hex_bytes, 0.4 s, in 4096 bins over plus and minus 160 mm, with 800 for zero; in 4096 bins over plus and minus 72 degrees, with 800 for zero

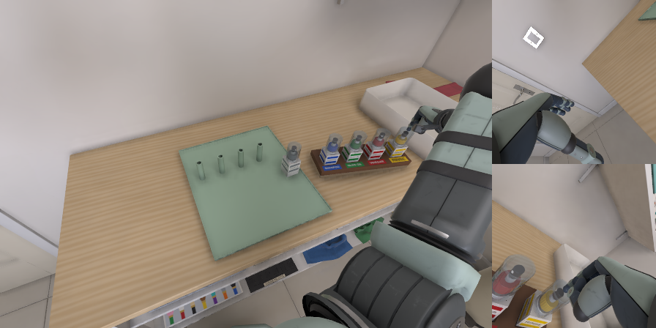R 507 457 551, -2 95 33, 22 -31 92, 0, tips 18 37 67, 15 36 103, 5 37 62, -8 33 56. L -494 395 83, 0 100 0, 54 0 -84, 81, tips 13 10 103, 18 -89 104, 3 -89 105, -11 -90 102. Base. Head -33 48. Camera 599, 0 75 66, 100 0 0

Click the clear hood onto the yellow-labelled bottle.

8078307A3800800800FFF8008008007FA82580F800800800800800800800800800800800800000800800800800800800800800800800800800800800800800800
